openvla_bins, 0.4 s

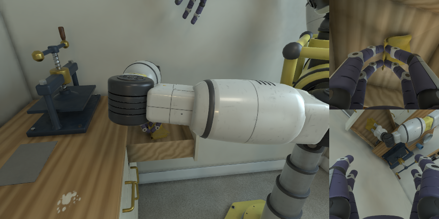R 87 -486 909, -55 77 30, -41 7 -91, 202, tips 29 -117 235, 29 116 235, -29 116 235, -29 -116 235. L -91 101 1134, -7 84 53, 95 -12 30, 1, tips 29 14 235, 29 -12 236, -29 -13 236, -29 12 236. Camera 1350, -1 -89 -46

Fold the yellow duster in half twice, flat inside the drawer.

128 128 128 128 128 128 255 128 128 128 128 128 128 128 128 128 128 128 128 140 111 117 142 86 129 0 128 128 128 128 128 128 128 128 128 128 128 128
